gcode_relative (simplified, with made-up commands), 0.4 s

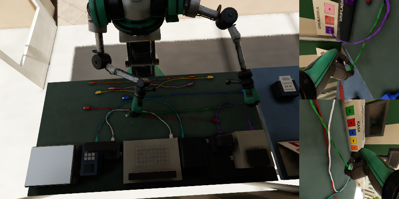R 555 -84 62, 13 -64 -76, 98 21 0, 5, tips 15 33 124, 15 62 126, 7 44 67, -10 40 59, -21 40 54. L 543 674 62, 14 63 -77, -98 21 0, 6, tips 15 -30 125, 16 -60 126, 6 -44 67, -10 -40 59, -21 -40 53. Base. Camera 886 26 1099, -37 1 -93, 7 100 -2

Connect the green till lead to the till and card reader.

T1 G91 G1 X-3.9 Y4.0 Z42.3 A0.0 B0.4 C15.6 S0.0
T1 M100 (thumb) -0.5 -0.8 0.2
T1 M100 (index) -0.5 1.1 0.1
T1 M100 (middle) 0.1 1.1 -2.1
T1 M100 (ring) 0.4 0.9 -1.1
T1 M100 (little) -0.3 0.8 -1.1
T2 G91 G1 X-0.6 Y-4.8 Z40.7 A0.2 B0.1 C-15.6 S0.0
T2 M100 (thumb) 0.3 -7.7 -2.6
T2 M100 (index) 1.1 6.7 -2.8
T2 M100 (middle) 0.0 -0.1 -1.8
T2 M100 (ring) 0.1 -0.5 -1.0
T2 M100 (little) -0.6 -1.6 -1.9
